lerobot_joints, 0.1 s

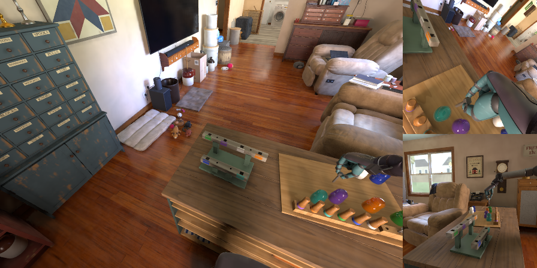R joints 76 60 79 87 -39 50 -34, 570 -184 243, -1 0 -100, 85 52 0, 3, tips 15 34 124, 16 59 126, 6 45 62, -10 43 56, -22 42 51. Torso joints 686. Base. Camera 17 185 796, 66 30 -69, 41 -91 0
{"j1.pos": 75.5, "j2.pos": 59.5, "j3.pos": 79.1, "j4.pos": 86.7, "j5.pos": -38.9, "j6.pos": 50.0, "j7.pos": -33.7, "grip.pos": 3, "thumb_x.pos": 15.0, "thumb_y.pos": 34.3, "thumb_z.pos": 124.3, "index_x.pos": 15.9, "index_y.pos": 59.0, "index_z.pos": 125.7, "middle_x.pos": 6.5, "middle_y.pos": 44.8, "middle_z.pos": 62.4, "ring_x.pos": -10.0, "ring_y.pos": 43.4, "ring_z.pos": 55.7, "little_x.pos": -21.9, "little_y.pos": 41.8, "little_z.pos": 51.0, "t1.pos": 685.7, "forward.pos": 0.0, "left.pos": 0.0, "turn_left.pos": 0.0}

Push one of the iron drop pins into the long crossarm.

{"j1.pos": 70.2, "j2.pos": 54.5, "j3.pos": 77.4, "j4.pos": 92.1, "j5.pos": -39.8, "j6.pos": 43.8, "j7.pos": -23.4, "grip.pos": 0, "thumb_x.pos": 17.0, "thumb_y.pos": 51.4, "thumb_z.pos": 118.2, "index_x.pos": 19.0, "index_y.pos": 41.5, "index_z.pos": 119.4, "middle_x.pos": 6.4, "middle_y.pos": 44.8, "middle_z.pos": 62.3, "ring_x.pos": -10.2, "ring_y.pos": 43.7, "ring_z.pos": 55.5, "little_x.pos": -21.5, "little_y.pos": 41.8, "little_z.pos": 51.0, "t1.pos": 685.6, "forward.pos": 0.0, "left.pos": 0.0, "turn_left.pos": 0.0}
